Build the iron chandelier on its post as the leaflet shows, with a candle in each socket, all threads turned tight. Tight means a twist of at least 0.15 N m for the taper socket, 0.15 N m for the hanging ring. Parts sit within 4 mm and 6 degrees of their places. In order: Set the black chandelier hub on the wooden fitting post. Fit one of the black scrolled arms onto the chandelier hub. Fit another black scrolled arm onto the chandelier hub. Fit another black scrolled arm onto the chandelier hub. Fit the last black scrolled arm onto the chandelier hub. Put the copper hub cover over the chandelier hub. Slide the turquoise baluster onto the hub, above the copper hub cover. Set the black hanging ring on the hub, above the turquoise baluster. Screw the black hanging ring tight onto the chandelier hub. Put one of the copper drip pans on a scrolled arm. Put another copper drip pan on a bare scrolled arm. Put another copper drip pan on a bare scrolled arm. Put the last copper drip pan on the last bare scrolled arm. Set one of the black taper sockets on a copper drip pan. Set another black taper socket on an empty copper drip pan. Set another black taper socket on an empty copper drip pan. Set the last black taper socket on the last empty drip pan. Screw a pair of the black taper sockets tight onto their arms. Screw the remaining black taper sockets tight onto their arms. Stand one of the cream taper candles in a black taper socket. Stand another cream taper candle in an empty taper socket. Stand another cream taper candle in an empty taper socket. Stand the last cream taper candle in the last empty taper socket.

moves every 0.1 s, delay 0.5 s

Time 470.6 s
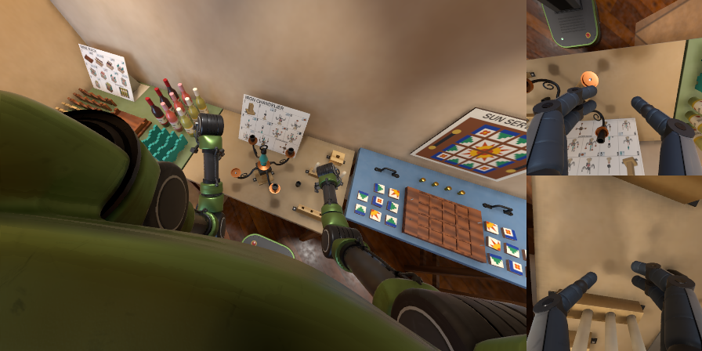C565 R586740336492600500400492503048t500467645i512532646m488532647e561649257 L443673356503600498417504556048t500533645i512468646m488468647e454656270

B500550500
B500545500
B501536500
B501524500
hold
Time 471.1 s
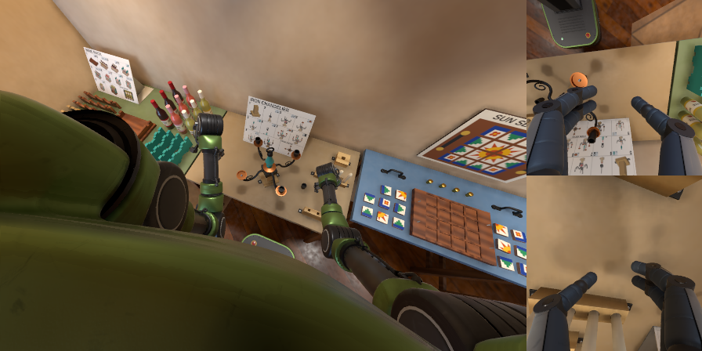C565 R585740337492600500400492503048t500467645i512532646m488532647e557649260 L442673357503600498417503556048t500533645i512468646m488468647e450656272

hold
hold
R500499499
hold
hold
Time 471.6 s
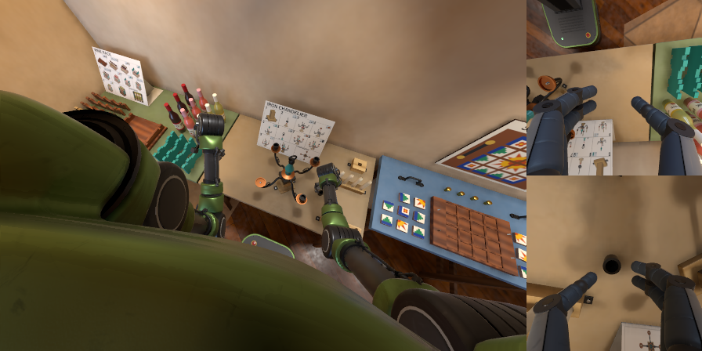C565 R588739335493600500400493503048t500467645i512532646m488532647e564649256 L445673355504600498417504556048t500533645i512468646m488468647e457656269

hold
hold
hold
hold
hold
